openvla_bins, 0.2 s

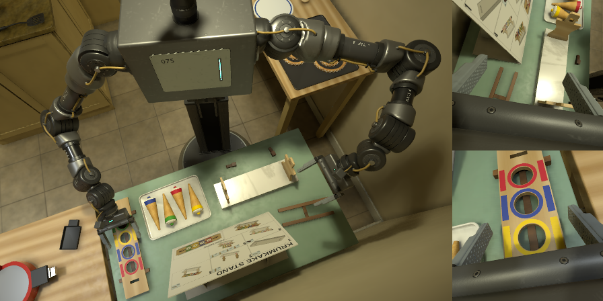R -405 354 1065, 29 90 32, -94 34 -10, 110. L 271 116 874, -64 50 58, -35 -87 36, 110. Base. Camera 1149, -3 -37 -93

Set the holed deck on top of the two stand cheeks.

131 138 136 128 128 128 255 128 128 128 128 128 128 255 128 128 128
